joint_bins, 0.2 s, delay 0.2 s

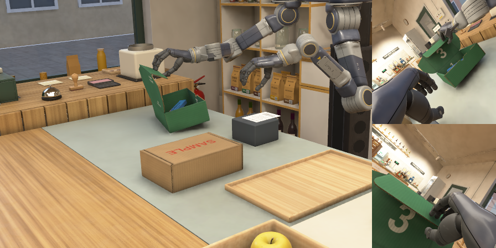R joints 20 60 -76 76 -22 -52 80, 722 -60 1004, 75 0 -66, 66 0 75, 26, tips 15 27 125, 21 67 126, 4 70 126, -12 67 121, -27 69 109. L joints 82 22 -65 126 49 -73 -18, 457 208 969, 40 -19 -90, -82 37 -44, 37, tips 15 -21 124, 21 -73 125, 4 -73 125, -12 -74 122, -28 -76 109. Torso joints 552. Base. Camera 1189 1761 1338, -28 -92 -28, -95 31 -5

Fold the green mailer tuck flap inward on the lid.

131 143 134 149 168 104 103 62 128 128 128 128 129 127 128 128 128 128 128 128 128 128 128 100 150 146 109 122 124 181 100 128 128 128 128 128 128 128 128 128 128 128 128 128 128 128 128 128 128 128
